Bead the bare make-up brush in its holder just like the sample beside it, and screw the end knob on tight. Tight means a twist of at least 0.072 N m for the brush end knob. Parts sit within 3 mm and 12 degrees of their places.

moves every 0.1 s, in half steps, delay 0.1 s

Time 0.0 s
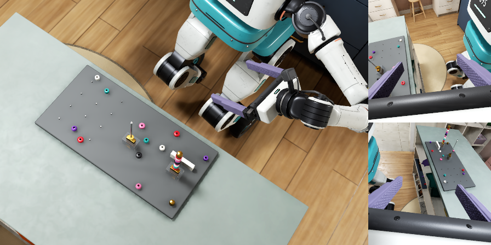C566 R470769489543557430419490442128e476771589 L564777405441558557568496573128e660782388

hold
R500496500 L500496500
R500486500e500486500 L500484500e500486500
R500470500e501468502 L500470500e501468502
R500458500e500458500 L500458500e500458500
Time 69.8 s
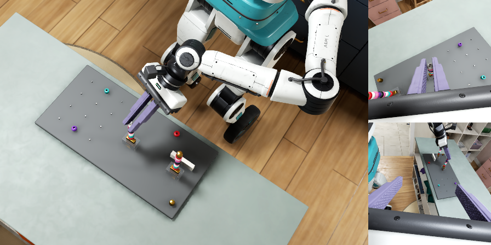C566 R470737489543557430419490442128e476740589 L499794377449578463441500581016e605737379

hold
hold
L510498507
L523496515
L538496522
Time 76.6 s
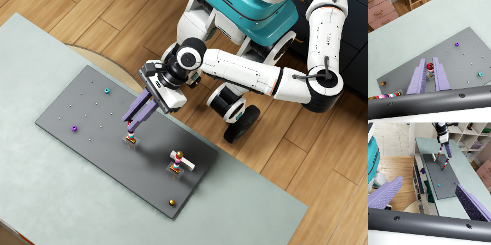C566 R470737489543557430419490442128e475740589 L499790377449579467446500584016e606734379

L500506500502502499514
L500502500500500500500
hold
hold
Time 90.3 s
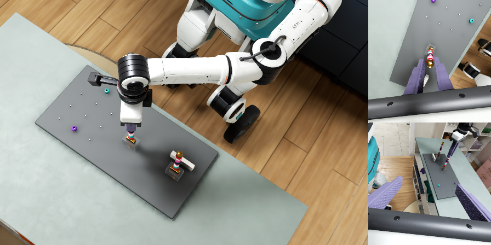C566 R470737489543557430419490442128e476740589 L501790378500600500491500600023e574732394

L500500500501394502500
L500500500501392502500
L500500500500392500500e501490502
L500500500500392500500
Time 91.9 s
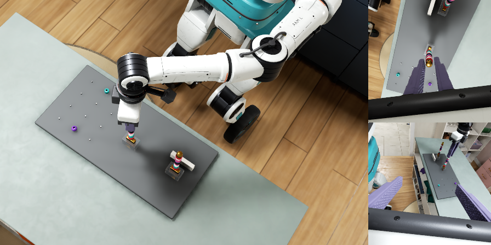C566 R470737489543557430419490442128e476740589 L501790378500600499490499400023e574729395

hold
hold
hold
hold
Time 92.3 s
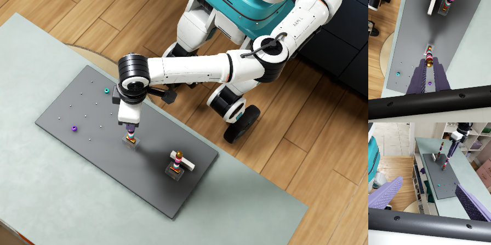C566 R470737489543557430419490442128e476740589 L501790378499600500490500400015e574730394

hold
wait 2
L500500500499546498500
L500500500499592498500
L500500500500606500500
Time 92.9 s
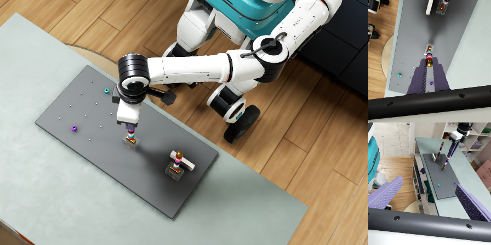C566 R470737489543557430419490442128e476740589 L501790378499600500476499403015e574730395

L500500500500606500500
L500500500499608498500
L500500500499608498500
L500500500500608500500
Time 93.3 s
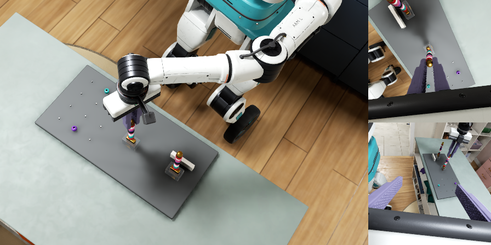C566 R470737489543557430419490442128e476740589 L501790378500600500413500451015e574730395

L502500499498608501500
L502500499498608501500
L499500498500608500500
L499500498499608498500
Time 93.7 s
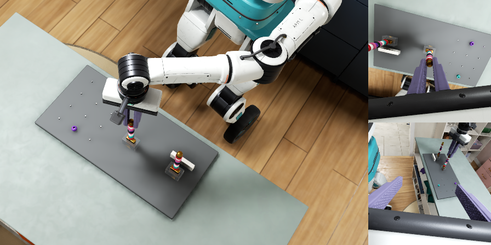C566 R470737489543557430419490442128e476740589 L501790378499600500405499531015e574731394

L500500500497608500500
L500500500498608501500
L500500500500606500500
L500500500500606500500
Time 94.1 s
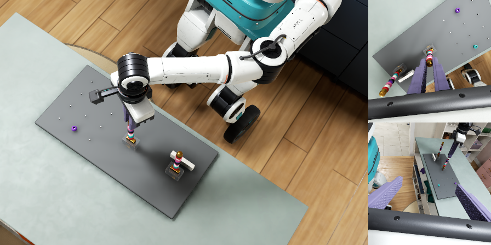C566 R470737489543557430419490442128e476740589 L501790378499600500458500591015e574731394

L500500500499608498500
L500500500499608498500
L500500500500608500500
L499500498500608500500
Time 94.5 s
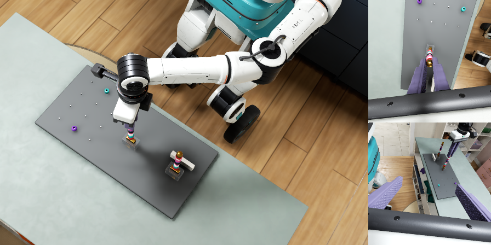C566 R470737489543557430419490442128e476740589 L501790378500600500538500593015e574732395

L499500498500608500500
L500500500498608501500
L500500500498608501500
L500500500498608501500
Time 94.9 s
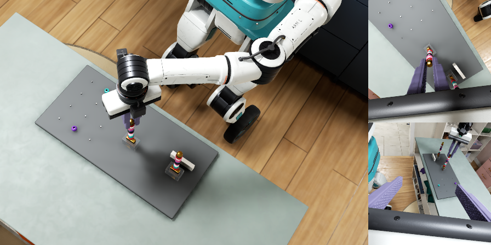C566 R470737489543557430419490442128e476740589 L501790378500600500594500535015e574732394

L500500500499608498500
L500500500499608498500
L500500500500608500500
L500500500500608500500
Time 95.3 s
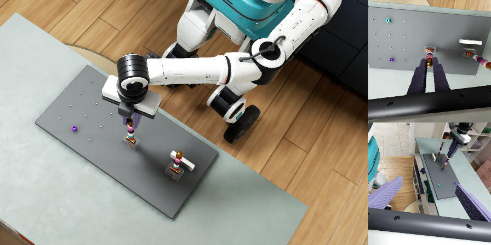C566 R470737489543557430419490442128e476740589 L501791378500600500589500455015e573733395

L500500500498600501514
L500500500497562500508
hold
L499500498500502500500
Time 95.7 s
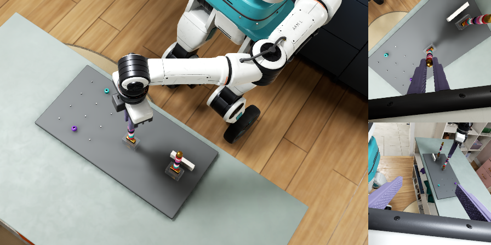C566 R470737489543557430419490442128e476740589 L501791378499600500541500409015e574733394

L500500500500492500500
L500500500500454500500
L500500500500414500500
L500500500500396500500
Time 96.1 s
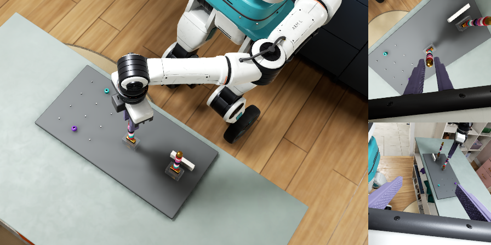C566 R470737489543557430419490442128e476740589 L501791378500600500553500415023e574733394

L500500500500392500500
L500500500501392502500
L500500500501392502500
L502500499500392500500
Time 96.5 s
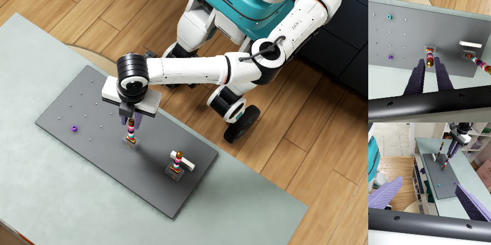C566 R470737489543557430419490442128e476740589 L500791378499600499598500480023e574733394

L500500500500392500500
L500500500501392502500
L500500500501394502500
L500500500500394500500
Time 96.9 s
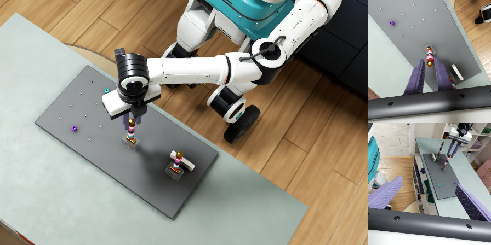C566 R470737489543557430419490442128e476740589 L501791378500600499581501559023e574732394

L498500501500392500500
L500500500501392502500
L500500500501392502500
L500500500500392500500
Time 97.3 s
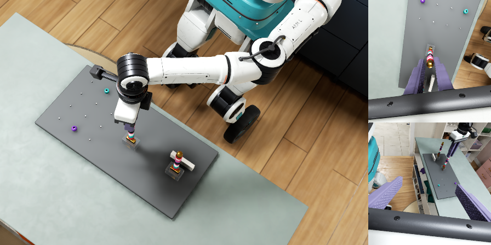C566 R470737489543557430419490442128e476740589 L501791378500600499512501599023e574732394

L500500500500394500500
L500500500501394502500e502488499
L500500500501392502500
L500498500500392500500
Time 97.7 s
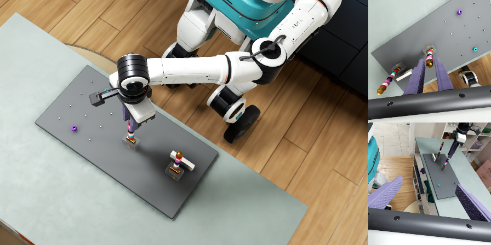C566 R470737489543557430419490442128e476740589 L501791378499600500436500577023e574731394

L500500500500392500500
L500500500500392500500
L500500500500392500500
L500500500500392500500
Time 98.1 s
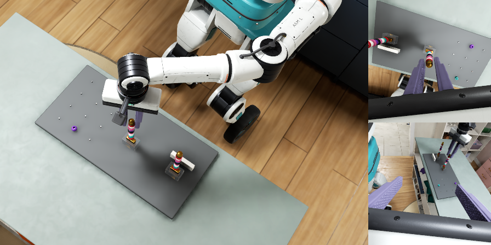C566 R470737489543557430419490442128e476740589 L501791378500600499400500505023e574730395

L500500500501394502500
L500500500501394502500
L500500500502392499500
L500500500502392499500
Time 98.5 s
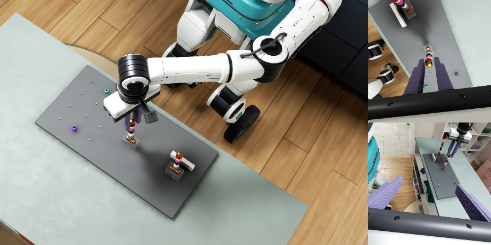C566 R470737489543557430419490442128e475740589 L501791378499600499428499430023e574730394

L500500500500400500500
L500500500500438500500
hold
L500500500500498500500
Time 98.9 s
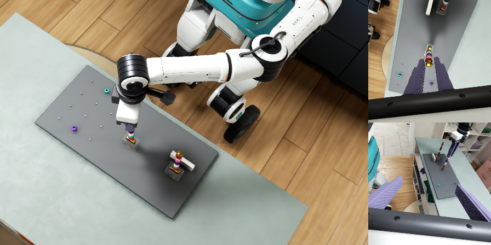C566 R470737489543557430419490442128e475740589 L501791378500600500488500401023e574729395

L500500500500500500477
hold
hold
hold
hold
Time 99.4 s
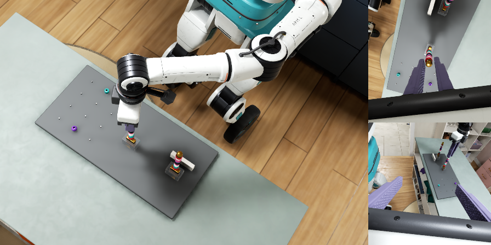C566 R470737489543557430419490442128e475740589 L500790378500600500489500401023e574729395

hold
hold
hold
L500500500500546500500
L500500500500592500500
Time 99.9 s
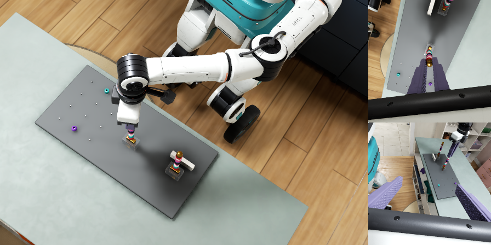C566 R470737489543557430419490442128e475740589 L500790378500600500489500401014e574729395

L500500500500606500500
L502500499500606500500
L500500500498606501500
L500500500498608501500
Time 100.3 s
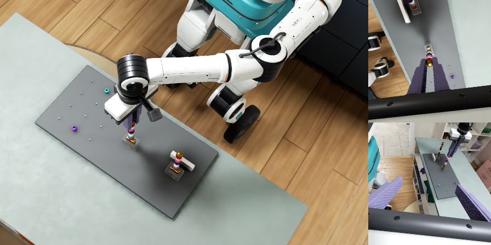C566 R470737489543557430419490442128e476740589 L501791378500600500424500435014e574730395

L500500500499608498500
L500500500499608498500
L500500500500608500500
L500500500500606500500
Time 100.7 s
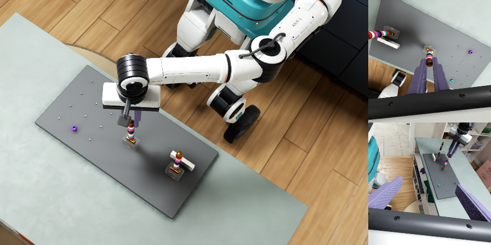C566 R470737489543557430419490442128e476740589 L501791378500600500401500511014e573731395

L500500500500606500500
L500500500498608501500
L500500500498608501500
L502500499500608500500
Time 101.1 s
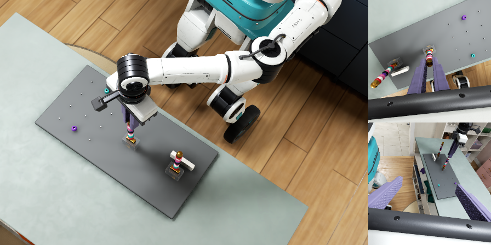C566 R470737489543557430419490442128e475740589 L501791378499600500440500580014e574731395

L502500499499608498500
L500500500499606498500
L500500500500606500500
L500500500500608500500
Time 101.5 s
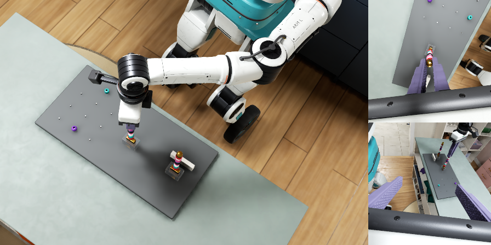C566 R470737489543557430419490442128e475740589 L501791378500600500518500598014e574732394

L500500500500608500500
L499500498500608500500
L499500498498608501500
L500500500497606500500
